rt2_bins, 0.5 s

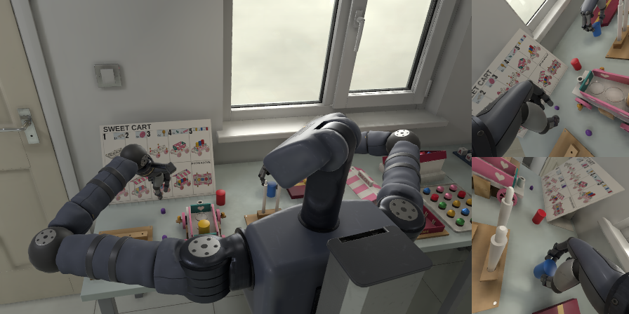R 592 -155 72, 1 0 -100, 60 80 0, 29, tips 15 24 124, 24 68 125, 6 69 125, -10 40 63, -21 39 57. L 541 259 162, 1 0 -100, -82 57 0, 11, tips 15 -28 124, 16 -66 125, 6 -43 74, -10 -41 66, -21 -39 60. Base. Camera -391 323 868, 81 -27 -53, -30 -95 2

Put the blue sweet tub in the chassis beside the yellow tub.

0 116 208 164 128 128 126 217 127 124 129 128 128 128 128 128 128 128 128 125 128 129 125 128 128 128 128 128 128 226 128 128 128 128 128 128 128 128 128 128 128 128 128 128 128 128 128 128
